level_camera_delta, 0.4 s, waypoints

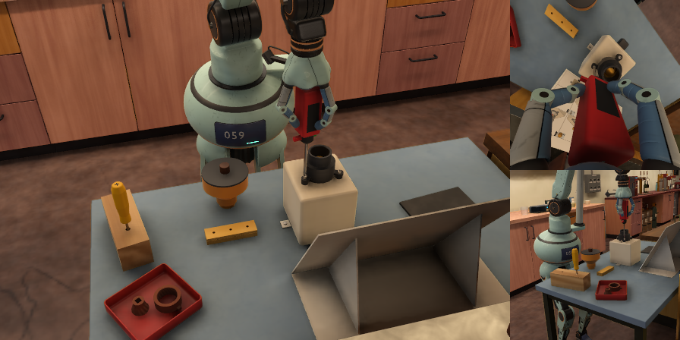R 86 578 917, 3 100 1, 92 -3 39, 39, tips 0 -24 144, 26 14 146, -26 14 145. Base. Camera 886, -2 61 79, 100 3 0

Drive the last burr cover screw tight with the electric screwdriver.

R500515499500500500485t500524488i466481479m534482479 B500500500
